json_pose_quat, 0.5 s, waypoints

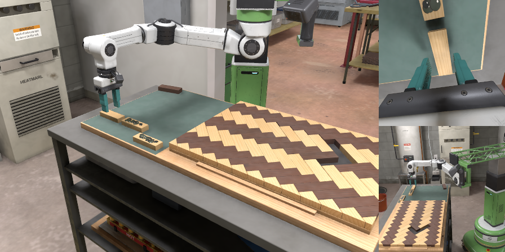R 645 -521 74, 0 -1 -100, 87 -50 0, 46. Base. Camera 1833 -21 618, -88 -15 -45, -16 99 -2
{"arm": {"position": [0.645, -0.521, 0.074], "rotation": [0.002, 0.866, 0.500, -0.002], "gripper": 0.046}, "base": [0.000, 0.000, 0.000]}

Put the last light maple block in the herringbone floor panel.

{"arm": {"position": [0.646, -0.521, 0.051], "rotation": [0.001, 0.866, 0.500, 0.003]}}
